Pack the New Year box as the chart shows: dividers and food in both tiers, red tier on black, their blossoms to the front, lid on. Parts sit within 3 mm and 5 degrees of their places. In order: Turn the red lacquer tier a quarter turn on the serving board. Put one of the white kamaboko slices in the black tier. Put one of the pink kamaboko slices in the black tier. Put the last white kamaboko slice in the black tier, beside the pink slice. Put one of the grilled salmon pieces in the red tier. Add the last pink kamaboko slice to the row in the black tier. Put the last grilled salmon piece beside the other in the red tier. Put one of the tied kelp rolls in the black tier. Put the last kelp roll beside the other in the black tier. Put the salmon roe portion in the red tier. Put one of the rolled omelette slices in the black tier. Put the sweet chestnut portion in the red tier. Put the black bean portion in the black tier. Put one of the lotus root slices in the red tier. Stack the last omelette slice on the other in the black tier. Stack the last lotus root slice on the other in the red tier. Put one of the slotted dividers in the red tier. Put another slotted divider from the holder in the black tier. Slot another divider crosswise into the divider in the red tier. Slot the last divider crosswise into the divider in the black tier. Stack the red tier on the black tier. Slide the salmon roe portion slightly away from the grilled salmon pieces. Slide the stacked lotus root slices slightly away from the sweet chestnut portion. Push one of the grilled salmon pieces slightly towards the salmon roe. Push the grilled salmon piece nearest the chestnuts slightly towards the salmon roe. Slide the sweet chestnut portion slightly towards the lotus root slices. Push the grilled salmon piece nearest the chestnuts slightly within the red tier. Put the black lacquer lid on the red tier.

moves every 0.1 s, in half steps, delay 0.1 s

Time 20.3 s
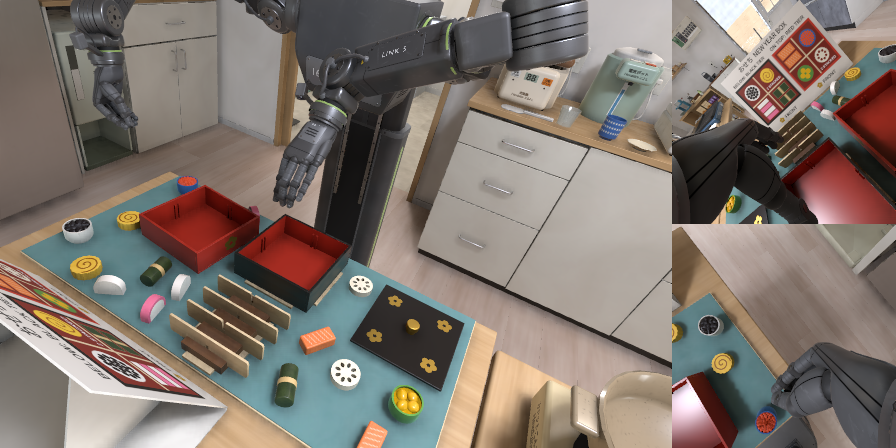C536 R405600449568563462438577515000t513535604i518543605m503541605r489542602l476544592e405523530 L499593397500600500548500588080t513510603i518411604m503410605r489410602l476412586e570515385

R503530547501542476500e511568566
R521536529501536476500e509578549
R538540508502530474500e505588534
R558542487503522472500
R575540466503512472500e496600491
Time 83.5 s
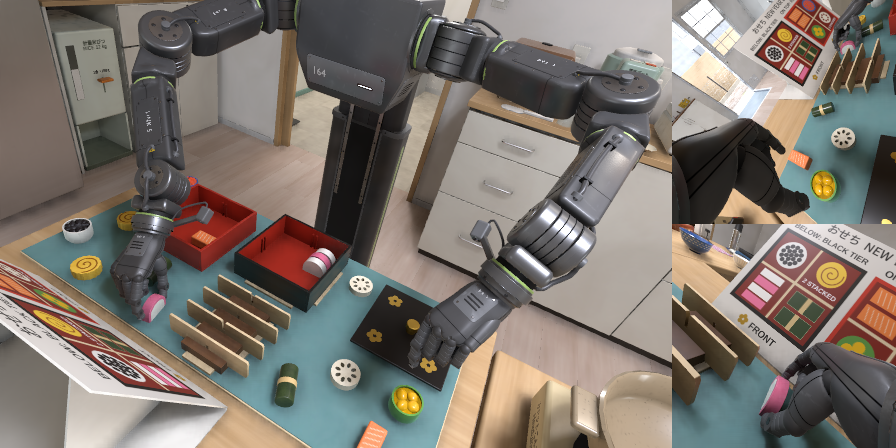C536 R447636360516596478473482405028t513510604i513565605m505537560r492534554l482533549e428558453 L552605328500600500586500551035t512494605i512428606m505463563r492466555l482467550e614537396

R509486509500494500500i500496500m500500498r500501498
R526474520500486500500l500501499
R555450537500470500500
R591422560500450500500e467420512
R625400581500432500500e471392508
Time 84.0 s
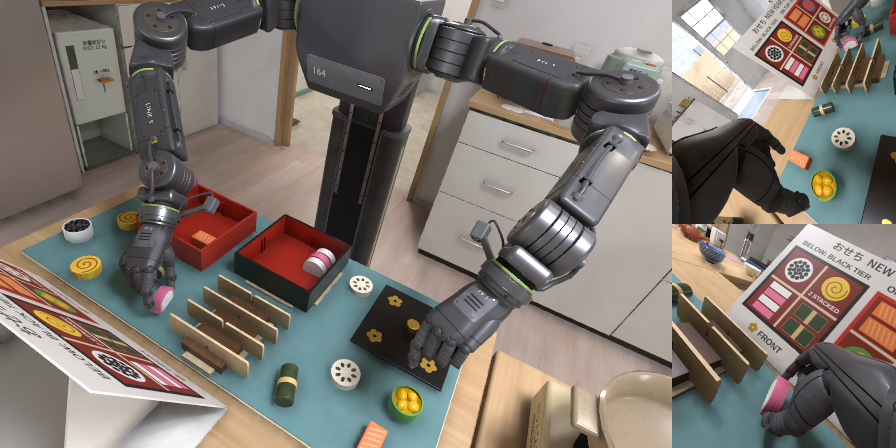C536 R454629364518596480486482403027t513511604i513565605m505537558r492535552l482534547e424552455 L552605328500600500586500551035t512494605i512428606m505463563r492466555l482467550e614537396

R644390596500420500500e489368499 Le497504496
R653402605503414499500
R657426607503412499500
R657460607504412500500
R656488604503412499500t501504500i500496500
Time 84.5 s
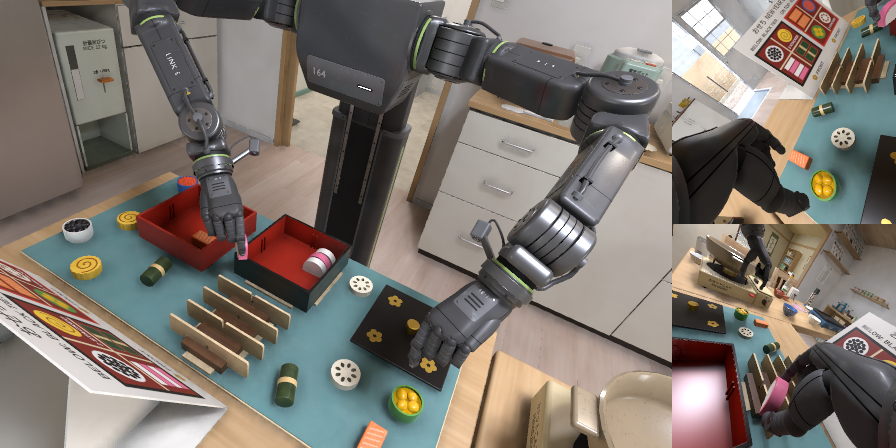C536 R485612383525596492542482411025t513512604i513564605m505537558r492535552l482534547e424530453 L552605328500600500586500551035t512494605i512428606m505463563r492466555l482467550e614538396

R654520603503414499500t501504500
R651550599503416499500t501504500
R634564589503426499500t500505500i500496499
R605560571503442499500i500495499
R569542546501462498500
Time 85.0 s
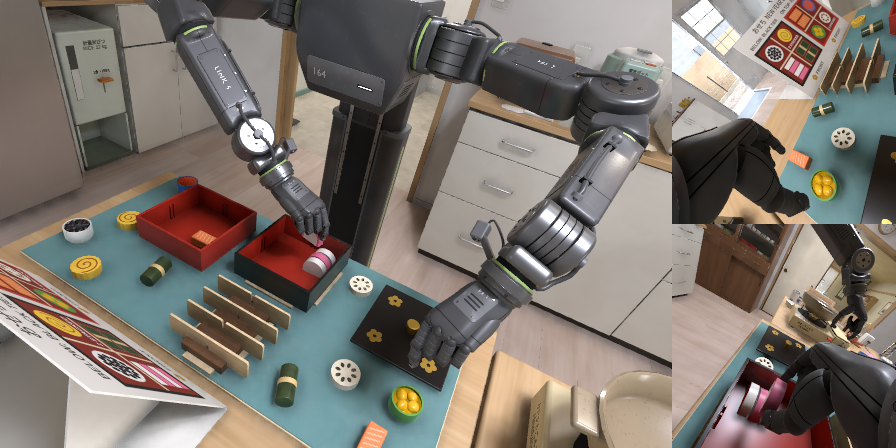C536 R514620402525596508582483445024t513513604i512563605m505537558r492535552l482534547e440531442 L552605328500600500586500551035t512494605i512428606m505463563r492466555l482467550e614538396

R536522527
R513510514500490500500
R504502506
hold
hold
